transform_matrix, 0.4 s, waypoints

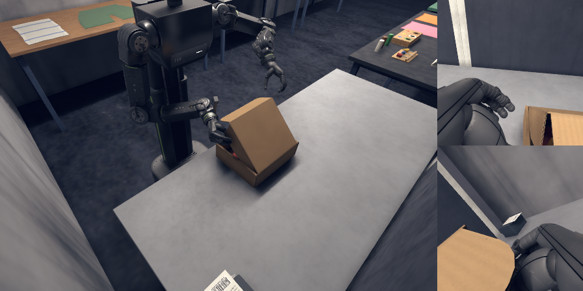R 505 -114 150, 94 29 -17, 30 -95 0, 0, tips 12 33 104, 20 45 105, 3 45 105, -9 36 47, -18 35 43. L 460 181 230, 32 -62 -72, -91 -41 -5, 48, tips 12 -9 104, 18 -70 105, 3 -70 105, -11 -70 102, -23 -71 92. Base. Camera 963 -601 796, -51 48 -71, 67 74 1
right matrix: 0.164 0.298 0.940 0.505 0.053 -0.954 0.294 -0.114 0.985 0.001 -0.173 0.150; gripper: 0.000; thumb: 0.012 0.033 0.104; index: 0.020 0.045 0.105; middle: 0.003 0.045 0.105; ring: -0.009 0.036 0.047; little: -0.018 0.035 0.043
left matrix: 0.265 -0.911 0.316 0.460 -0.671 -0.410 -0.618 0.181 0.692 -0.048 -0.720 0.230; gripper: 0.048; thumb: 0.012 -0.009 0.104; index: 0.018 -0.070 0.105; middle: 0.003 -0.070 0.105; ring: -0.011 -0.070 0.102; little: -0.023 -0.071 0.092
base: 0.000 0.000 0.000

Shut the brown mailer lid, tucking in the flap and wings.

right matrix: 0.167 0.303 0.938 0.505 0.052 -0.953 0.299 -0.113 0.985 -0.001 -0.175 0.149; thumb: 0.013 0.050 0.097; index: 0.018 0.037 0.102; middle: 0.004 0.035 0.101; little: -0.018 0.034 0.043
left matrix: 0.138 -0.985 0.099 0.474 -0.832 -0.170 -0.528 0.124 0.537 -0.009 -0.844 0.256; gripper: 0.058; thumb: 0.012 -0.005 0.104; index: 0.018 -0.074 0.105; middle: 0.003 -0.074 0.105; ring: -0.011 -0.075 0.102; little: -0.023 -0.075 0.092
